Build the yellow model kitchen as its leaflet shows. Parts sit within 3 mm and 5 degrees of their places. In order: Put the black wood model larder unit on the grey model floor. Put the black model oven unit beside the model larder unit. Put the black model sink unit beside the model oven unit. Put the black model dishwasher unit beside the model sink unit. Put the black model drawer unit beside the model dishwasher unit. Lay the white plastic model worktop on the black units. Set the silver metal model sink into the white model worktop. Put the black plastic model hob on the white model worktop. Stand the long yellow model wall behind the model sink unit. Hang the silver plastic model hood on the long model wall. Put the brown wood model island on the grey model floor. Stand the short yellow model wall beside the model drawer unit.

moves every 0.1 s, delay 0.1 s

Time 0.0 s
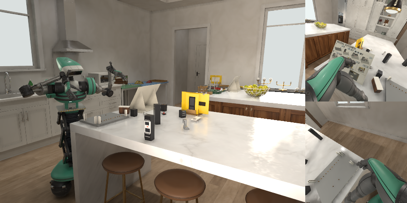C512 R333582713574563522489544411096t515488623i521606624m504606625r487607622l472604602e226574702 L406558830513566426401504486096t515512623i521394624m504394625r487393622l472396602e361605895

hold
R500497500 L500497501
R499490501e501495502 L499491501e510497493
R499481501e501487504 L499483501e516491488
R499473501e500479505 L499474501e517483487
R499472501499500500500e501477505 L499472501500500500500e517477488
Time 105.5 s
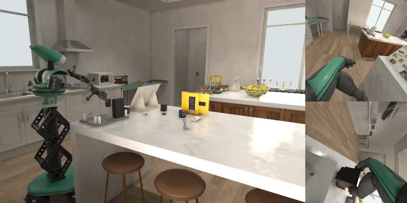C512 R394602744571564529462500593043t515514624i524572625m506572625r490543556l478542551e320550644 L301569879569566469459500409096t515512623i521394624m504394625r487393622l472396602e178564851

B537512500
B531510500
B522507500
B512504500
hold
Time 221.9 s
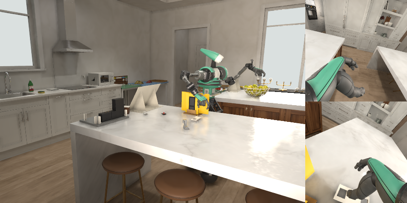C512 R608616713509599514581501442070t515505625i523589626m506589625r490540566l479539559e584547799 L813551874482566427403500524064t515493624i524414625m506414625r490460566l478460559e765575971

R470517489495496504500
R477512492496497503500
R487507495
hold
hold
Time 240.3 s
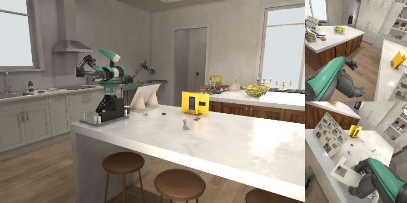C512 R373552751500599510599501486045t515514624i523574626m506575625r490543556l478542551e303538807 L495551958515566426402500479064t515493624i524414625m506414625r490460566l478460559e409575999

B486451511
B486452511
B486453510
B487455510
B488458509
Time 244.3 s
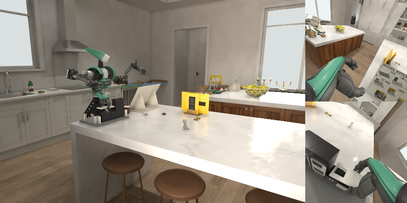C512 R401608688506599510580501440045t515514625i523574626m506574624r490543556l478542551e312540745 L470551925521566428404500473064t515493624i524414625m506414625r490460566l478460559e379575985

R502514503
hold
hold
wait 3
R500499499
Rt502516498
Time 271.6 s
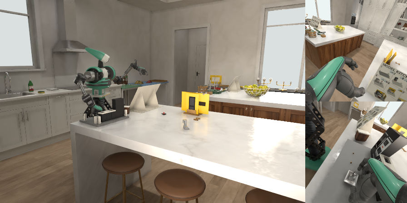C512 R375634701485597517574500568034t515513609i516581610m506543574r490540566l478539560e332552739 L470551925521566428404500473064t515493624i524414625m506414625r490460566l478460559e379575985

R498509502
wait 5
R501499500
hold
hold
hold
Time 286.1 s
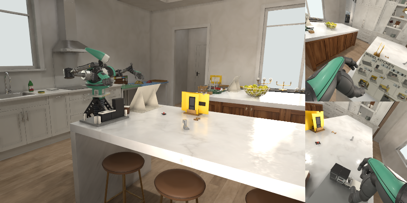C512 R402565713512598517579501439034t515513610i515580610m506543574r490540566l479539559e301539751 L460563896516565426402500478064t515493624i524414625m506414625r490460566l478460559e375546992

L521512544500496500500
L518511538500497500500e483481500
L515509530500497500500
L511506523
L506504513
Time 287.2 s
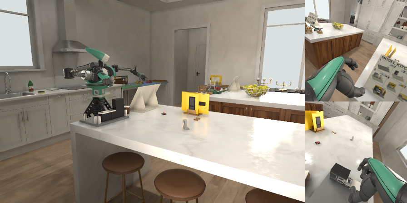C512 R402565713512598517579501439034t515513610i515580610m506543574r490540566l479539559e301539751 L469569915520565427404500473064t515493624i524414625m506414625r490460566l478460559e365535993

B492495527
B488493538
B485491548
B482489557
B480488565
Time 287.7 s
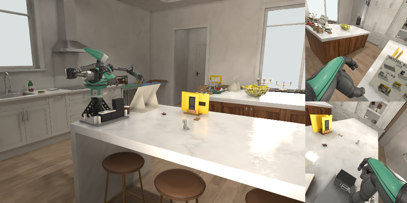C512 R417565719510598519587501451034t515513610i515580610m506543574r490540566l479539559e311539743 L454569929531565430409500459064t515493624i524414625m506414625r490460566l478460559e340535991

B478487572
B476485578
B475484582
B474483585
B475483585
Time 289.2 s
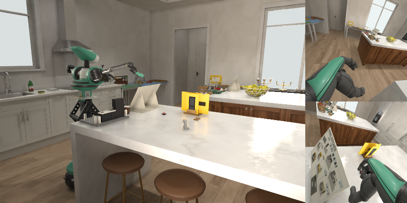C512 R468565779495598521598501521034t515513610i515580610m506543574r490540566l479539559e374539727 L358568961569565468458500409064t515493624i524414625m506414625r490460566l478460559e232535933

hold
hold
hold
hold
hold
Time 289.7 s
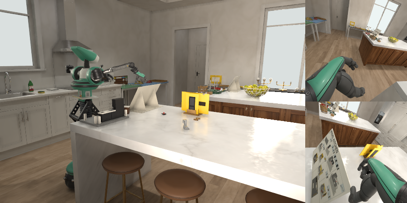C512 R469565781495598520598501521034t515513610i515580610m506543574r490540566l479539559e374539727 L357569962569565468459500409064t515493624i524414625m506414625r490460566l478460559e231535932

hold
Rt500499502i499503504
Rt501493509i499510511
Rt501485513i499519513
Rt499479510i501520508
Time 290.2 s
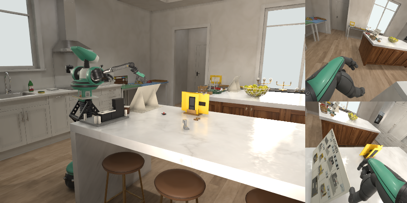C512 R469565780495598520598501521048t516505619i514593622m506543574r490540566l479539559e374539727 L357569962569565468459500409064t515493624i524414625m506414625r490460566l478460559e231535932

Rt501483505i502511503
Rt499490501i501505500
hold
hold
R509496494502505500500t500506502i500498501
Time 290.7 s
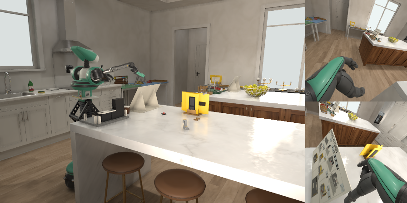C512 R469565780495598520598501521071t515488623i515604624m506543574r490540566l479539559e374539727 L357569961569565469459500409064t515493624i524414625m506414625r490460566l478460559e231535932

R520492488503510501500t500511502i500493501
R529489482505514501500t500514501i500488501
R534489479506517500500i500487500
R537492477506519500500i500489500
R537498477506519499500i500488500
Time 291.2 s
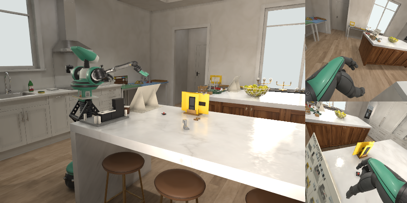C512 R486561771501595530600501494046t515504625i515587625m506543574r490540566l479539559e382538730 L357569961569565469459500409064t515493624i524414625m506414625r490460566l478460559e231535932

R537512477506519499500t500502498i500488500
R536525477506519498500t500508500i500488500
R533537479505517498500t500512500i500490500
R530544481504515498500t500512500i500495500
R526550484504514498500t500510500i500497500
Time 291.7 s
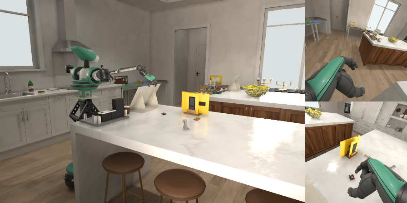C512 R502574762511592537595502467028t515515624i515572626m506543574r490540566l479539559e390539734 L357569961569565469459500409064t515493624i524414625m506414625r490460566l478460559e231535932

R523552486503512498500t500499500i500498500
R521553487503511498500t500502500i500493499m500500499r500500499l500501499
R520553488503511498500i500499500m500500501r500500501l500501500
R520554488503511498500t500505500r500500501
R519553488502511497500t500501500i500502500l500500501
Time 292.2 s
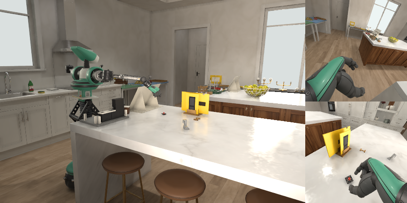C512 R513600756521589540586502449022t515519624i515569625m506543574r490540566l478540559e398543738 L357569961569565469459500409064t515493624i524414625m506414625r490460566l478460559e231535932

R518549489502510497500t500505499i500496499m500501499r500500499l500500499
R515543491502508498500t500502500i499500500m500501500r499500500l500499500
R512534493501507499500t500503500i500498500
R509526494501505499500t500501500i500502500
R506514497500503499500
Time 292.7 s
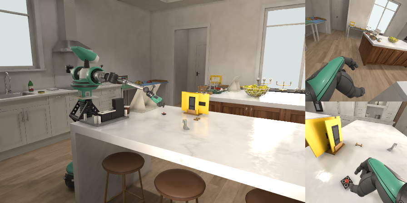C512 R521620751529587540579502438018t515523624i515568625m506544574r489540566l478539560e407550746 L357569961569565469459500409064t515493624i524414625m506414625r490460566l478460559e231535932

R502505498r501500500l501500500
hold
hold
hold
hold
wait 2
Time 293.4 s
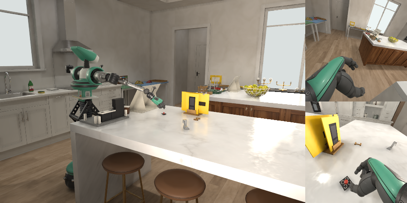C512 R522621751530587539578501437019t515524624i515570625m506544575r490540566l479539560e408551747 L357569961569565468459500409064t515493624i524414625m506414625r490460566l478460559e231535932

R500500500
R500500501
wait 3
R504511506
R509523511
R510527513
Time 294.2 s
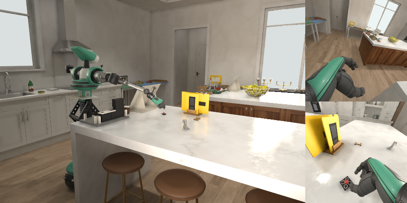C512 R522624753530587539578501438019t515524624i515570625m506544575r490540566l479539560e410553750 L356569961569565469459500409064t515493624i524414625m506414625r490460566l478460559e231535932

R509523510
R507518507
R505514506
R503508503
hold
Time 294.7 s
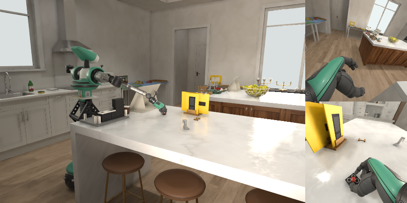C512 R526635757530587539578502438019t515524624i515570625m506544575r490540566l479539560e414560757 L357569961569565469459500409064t515493624i524414625m506414625r490460566l478460559e231535932

hold
hold
Rt500504500i500497500
R500499499
Ri499497500
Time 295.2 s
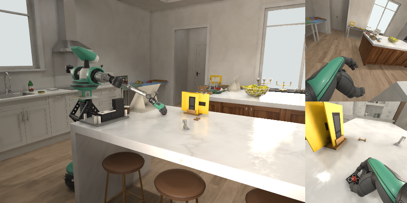C512 R526635757530587539578501437015t516526624i516568625m506544574r490540566l479539560e415560757 L357569961569565469459500409064t515493624i524414625m506414625r490460566l478460559e231535932

Rt499503500i499497500
Rt500503500i500496500
Ri500496500
Rt500503500i501496500
Rt500503500i501496500
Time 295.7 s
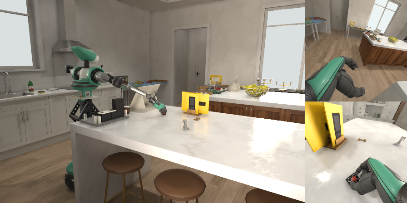C512 R526635757530587539578501437009t515530624i515563625m506544574r490540566l479539560e415560757 L357569961569565468459500409064t515493624i524414625m506414625r490460566l478460559e231535932

Rt499503500i500496500
Rt500503500i500496500
Rt500499500i500499500
Rt501504499i501496499m500500499r500500499l500500499
R500498500t501509497i501492497m500500497r500500497l500500498
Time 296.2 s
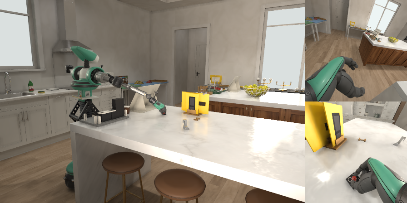C512 R526635757530587539578501437006t515531624i516560625m506544574r490540566l479539559e415560757 L357569961569565468459500409064t515493624i524414625m506414625r490460566l478460559e231535932

R499487500t501511497i501490497l501500497
R497473501m500500497r500500497
R487463505t501511497i502490497m500500497r500500497l501501497
R477459509501500500500m500500497
R470458511m500500497r499500497l500500498
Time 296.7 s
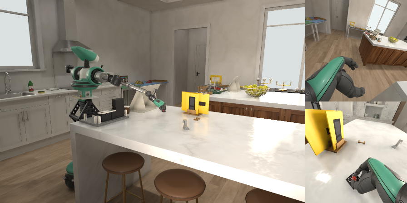C512 R523624758530587539578501437004t515533624i516559625m506544570r491540562l479539555e408551747 L357569962569565468459500409064t515493624i524414625m506414625r490460566l478460559e231535932

R466459512m500500497r499500497l500500498e467478469
R465459513e466483473
R465460514t501510497m500500497r500501497l500501498
R466460514
R466459513m500500497
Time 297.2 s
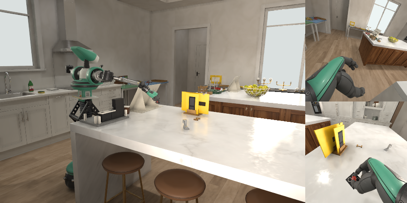C512 R505601765531587539578500437004t515533624i516559625m506544565r490541557l479540552e391541734 L357569961569565468459500409064t515493624i524414625m506414625r490460566l478460559e231535932

R466459513r500501499l500501499
R466460513
R470464513
R474469511m500501499r500502499
R479475509
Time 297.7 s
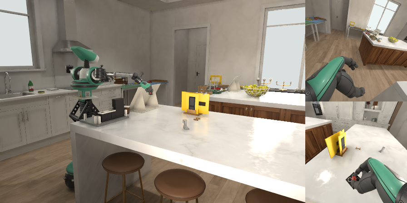C512 R489581770531587539578500437004t515533624i516559625m507545563r490542556l478541551e378536729 L357569961569565468459500409064t515493624i524414625m506414625r490460566l478460559e231535932

R484480506e488501496
R491489503e494502498
R497496501
hold
hold
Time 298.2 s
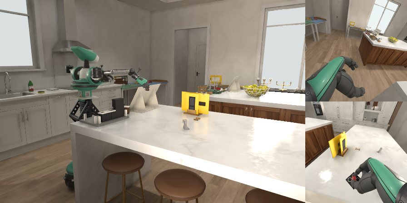C512 R485576772530587539578501437004t515533624i516559625m507545563r490543556l478541551e375536728 L357569961569565468459500409064t515493624i524414625m506414625r490460566l478460559e231535932

B500500499
B496503492
B488507478
R498499500 B479512460
B472517445
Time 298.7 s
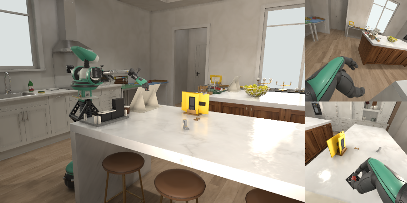C512 R480577765531587538575501434004t515533624i516559625m507545563r490543556l478541551e364536724 L360569960568565466455499411064t515493624i524414625m506414625r490460566l478460559e232535936

B467521435
B464524429
B463524426
B464524428
B467521434
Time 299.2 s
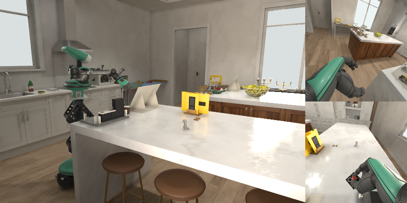C512 R436576725540587529558501418004t515533624i516559625m507545563r490543556l478541551e314536713 L365568943558565451435500424064t515493624i524414625m506414625r490460566l478460559e238535951

B473518445
B479513458
B487507475
R504502500499500501500
R504502499
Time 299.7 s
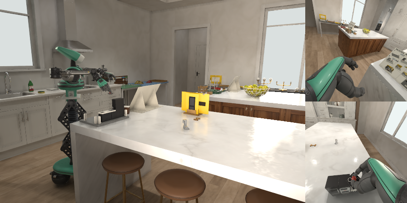C512 R404576707544587523545501410004t515533624i516559625m507545563r490543556l478541551e287536712 L367568932550565442424500434064t515493624i524414625m506414625r490460566l478460559e242535958

hold
hold
hold
hold
hold
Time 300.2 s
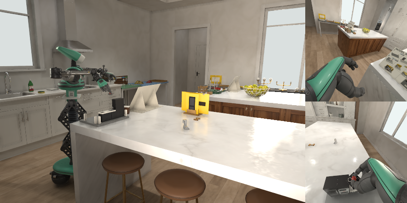C512 R406576706543587522545501411004t515533624i516559625m507545563r490543556l478541551e288536712 L369569932550565442425500434064t515493624i524414625m506414625r490460566l478460559e242535958

hold
hold
R500488498500501500500
R497478496500503500500
R492489488500509500500
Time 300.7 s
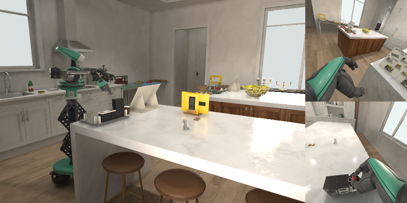C512 R406573706544587522544500410004t515533624i516559625m507545563r490543556l478541551e287536712 L369569932550565442425500434064t515493624i524414625m506414625r490460566l478460559e242535958

R489512480500516500500
R487528474500519500500
R487532473500520500500
R487532473500520500500
R487532474500520500500t502510497
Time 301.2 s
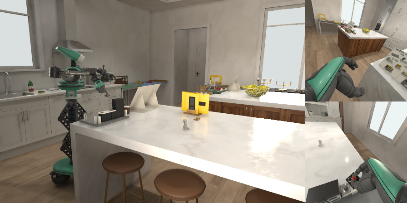C512 R400582694548587509517501401004t515533624i516559625m507545563r490543556l478541551e287535713 L369569932550565442425500434064t515493624i524414625m506414625r490460566l478460559e242535958

R487531475500520500500
R487531475500519500500
R490534480499516500500
R493536485499512500500
R496533493
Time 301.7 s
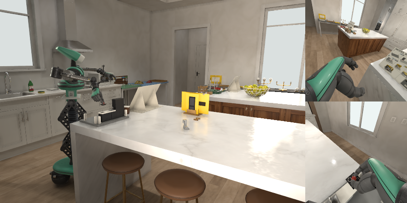C512 R394599682549587493485500401004t516533624i516559625m507545563r490543556l478541551e293536712 L369569932550565442425500434064t515493624i524414625m506414625r490460566l478460559e242535958

R498526497500503500500
R500515500
hold
hold
hold
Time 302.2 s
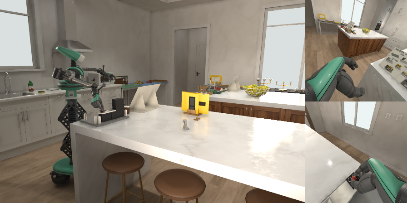C512 R394608680549587491481500402004t516533624i516559625m507545563r490543556l478541551e295537711 L369569932550565442425500434064t515493624i524414625m506414625r490460566l478460559e242535958

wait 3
R499501501498498501500
R498502502497498501500
R498503501498498501500
R499503500
R500504500
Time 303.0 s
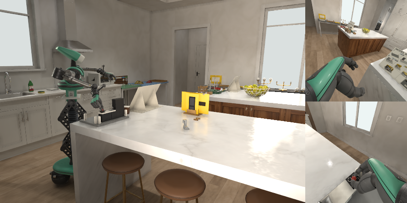C512 R393609680548587490483498401004t516533624i516559625m507545563r490543556l478541551e295537712 L369569932550565442425500434064t515493624i524414625m506414625r490460566l478460559e242535958

R501506500
R500507500
R500507500
hold
hold
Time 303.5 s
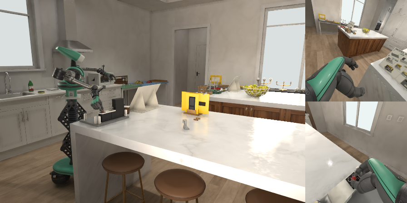C512 R393612681548587490484498401004t516533624i516559625m507545563r490543556l478541551e296537711 L369569932550565442425500434064t515493624i524414625m506414625r490460566l478460559e242535958

hold
R500501500
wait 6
Rt500505499i500494498 L499495501
R500500500t500501500i500499500 L497491503
Rt500499500i500501500 L496487504
Rt500498500i500502500 L495486505
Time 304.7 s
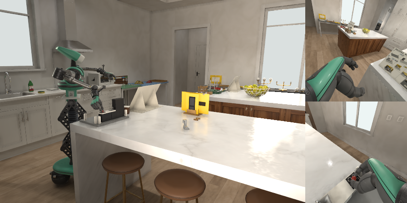C512 R393612681548587490484498401006t516532624i516560626m507545563r490543556l478541551e296537711 L368566933550565442425499434064t515493624i524414625m506414625r490460566l478460559e241533957

Rt500498500i500502500 L494485505
R499498500t500497500i500503500 L494484505
R495487501t499490500i499508500m500498503r500498504l500500502e490499501 L495484505
R491474503i499508500m500499504l500499503e482496502 L495485505
R492465511500495501500t499495500m500499507r500498507l501498506e477494503 L494487505500499500500
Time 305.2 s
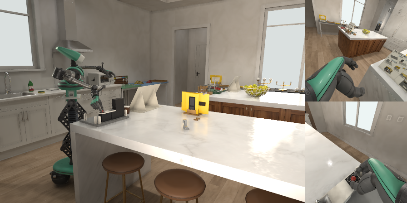C512 R391607681548587490484498401017t516524624i515568626m507544565r490541559l478541553e292537712 L365558936550565442425500434064t515493624i524414625m506414625r490460566l478460559e237531955

R496462519500489501500m500499507e477489505 L494487505
R502467527500484502500m500500506r500500504l500500503e481491505 L495489505
R507473531500481502500m500500502r500500502l500500502 L497490504
R511475532500480502500m500500502r500500502l500500502 L498490504
R511476532500480503500m500500502 L498492503
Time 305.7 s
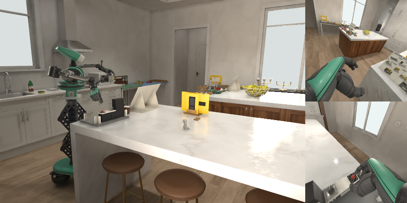C512 R392592693546589501507497400019t515523624i515571626m507543572r490541564l478539558e284533714 L363553938550565443425500434064t515493624i524414625m506414625r490460566l478460559e235530954

R510476532500480503500
R510476532500480502500
R510476532500480502500
R510476533500480502500
R511476533499480502500
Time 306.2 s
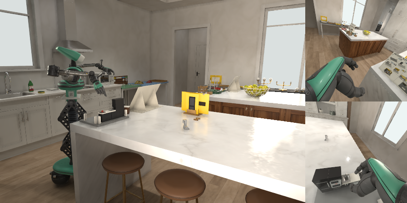C512 R397579712538591516544498410019t515523624i515571626m507543574r490541565l479539559e282531715 L362551938550565443425500434064t515493624i524414625m506414625r490460566l478460559e235530953

R511476533499480502500
R511476533499480502500
R511475532499480502500
R510476532499480502500 L500499500
R510477533499480502500e518508495
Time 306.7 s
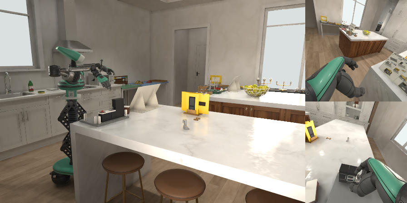C512 R401568727528593525570498428019t515523624i515571626m507543574r490541565l479539559e287532713 L362551938550565443425500434064t515493624i524414625m506414625r490460566l478460559e235530954

R510478531499482502500e520509495
R509480527499484501500
R506486521499487501500
R505488516499490501500
R503493509
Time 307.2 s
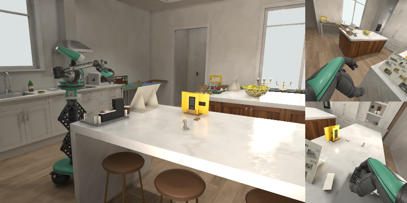C512 R404559741518594529587499451019t515523624i515571626m507543574r490541565l479539559e296535712 L362551938550565443425500434064t515493624i524414625m506414625r490460566l478460559e235529954

hold
R500500500
hold
hold
L500500500 B503503498
B510508495
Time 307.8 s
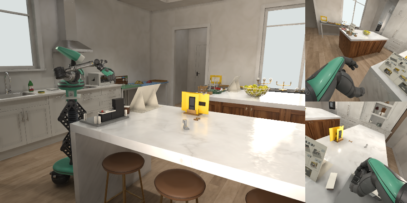C512 R405558742517594530588499453019t515523624i515571626m507543574r490541565l479539559e297535712 L363551938550565443425500434064t515493624i524414625m506414625r490460566l478460559e235529954

B518515491
B525521488
B531526485
B536530482
B541533479
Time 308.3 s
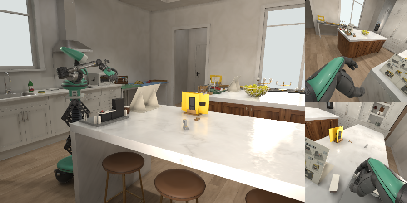C512 R410557751518594529586499449019t515523624i515571626m507543574r490541565l479539559e301535725 L376551949548565441422500437064t515493624i524414625m506414625r490460566l478460559e250529970

B545536477
B547538476
B548539476
B548539476
B548538476
